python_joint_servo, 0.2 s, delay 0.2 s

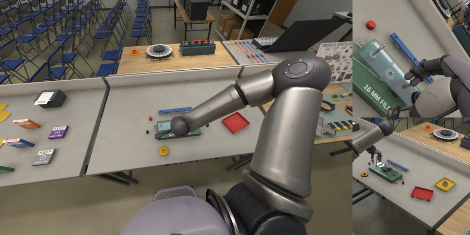R joints 127 28 42 134 53 58 -63, 416 -41 935, 0 0 -100, 100 0 0, 43, tips 13 11 105, 20 67 105, 5 68 105, -8 33 55. Torso joints 788. Base. Head -8 55. Camera 122 -11 1450, 57 -8 -82, -14 -99 0
arm.servo_j([2.223, 0.497, 0.738, 2.342, 0.929, 1.009, -1.107])
arm.gripper.move(0.043)
arm.move_thumb(0.013, 0.011, 0.105)
arm.move_index(0.020, 0.067, 0.105)
arm.move_middle(0.005, 0.068, 0.105)
arm.move_ring(-0.008, 0.033, 0.055)
torso.move(0.788)
base.move(0.000, 0.000, 0.000)
head.move(-0.138, 0.960)

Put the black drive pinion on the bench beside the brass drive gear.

arm.servo_j([2.170, 0.657, 0.578, 2.155, 0.810, 0.812, -1.304])
arm.move_index(0.020, 0.068, 0.105)
arm.move_middle(0.005, 0.067, 0.106)
arm.move_ring(-0.008, 0.034, 0.055)
head.move(-0.137, 0.958)
